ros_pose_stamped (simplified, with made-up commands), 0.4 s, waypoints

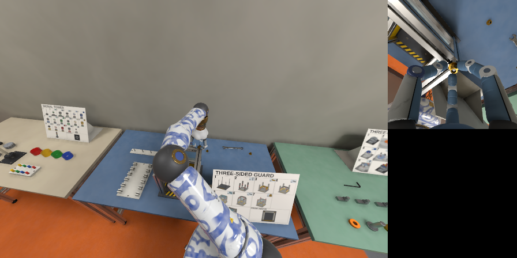R 524 213 260, 0 0 -100, 32 -95 0, 21, tips 0 -18 147, 16 10 146, -16 9 147. Base. Camera 23 164 853, 73 12 -67, 16 -99 0
pose: {position: {x: 0.5241, y: 0.2126, z: 0.2601}, orientation: {x: 0.987, y: 0.162, z: -0.002, w: 0.002}}
gripper: {position: 0.0209}
thumb: {thumb_x: 0.0000, thumb_y: -0.0184, thumb_z: 0.1466}
index: {index_x: 0.0160, index_y: 0.0096, index_z: 0.1460}
middle: {middle_x: -0.0157, middle_y: 0.0093, middle_z: 0.1466}
base: {forward: 0.0000, left: 0.0000, turn_left: 0.000}

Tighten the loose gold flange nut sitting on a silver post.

pose: {position: {x: 0.5238, y: 0.2109, z: 0.2611}, orientation: {x: 0.810, y: 0.586, z: -0.001, w: -0.001}}
gripper: {position: 0.0205}
thumb: {thumb_x: 0.0000, thumb_y: -0.0176, thumb_z: 0.1466}
index: {index_x: 0.0163, index_y: 0.0096, index_z: 0.1458}
middle: {middle_x: -0.0155, middle_y: 0.0097, middle_z: 0.1473}
base: {forward: 0.0000, left: -0.0001, turn_left: 0.000}
